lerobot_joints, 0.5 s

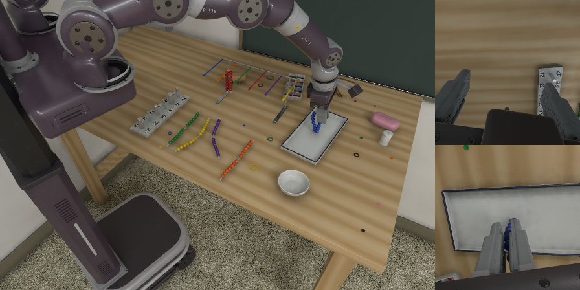R joints 28 75 14 42 0 38 -134, 575 -469 881, 17 -10 -98, -95 -28 -14, 12. L joints -3 26 21 101 0 32 3, 443 167 1032, 0 0 -100, 0 -100 0, 94. Torso joints 818. Base. Camera -143 -786 1478, 47 53 -70, 73 -68 -3
{"right_j1.pos": 28.5, "right_j2.pos": 74.7, "right_j3.pos": 14.4, "right_j4.pos": 41.6, "right_j5.pos": -0.3, "right_j6.pos": 37.9, "right_j7.pos": -133.9, "right_grip.pos": 12, "left_j1.pos": -3.1, "left_j2.pos": 25.7, "left_j3.pos": 21.2, "left_j4.pos": 101.0, "left_j5.pos": 0.0, "left_j6.pos": 32.0, "left_j7.pos": 3.1, "left_grip.pos": 100, "t1.pos": 818.3, "forward.pos": 0.0, "left.pos": 0.0, "turn_left.pos": 0.0}

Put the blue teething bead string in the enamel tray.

{"right_j1.pos": 32.3, "right_j2.pos": 69.9, "right_j3.pos": 23.0, "right_j4.pos": 49.9, "right_j5.pos": 1.2, "right_j6.pos": 25.6, "right_j7.pos": -138.9, "right_grip.pos": 0, "left_j1.pos": -3.1, "left_j2.pos": 25.8, "left_j3.pos": 21.2, "left_j4.pos": 101.0, "left_j5.pos": 0.0, "left_j6.pos": 32.0, "left_j7.pos": 3.1, "left_grip.pos": 100, "t1.pos": 818.4, "forward.pos": 0.3, "left.pos": 0.1, "turn_left.pos": 0.0}
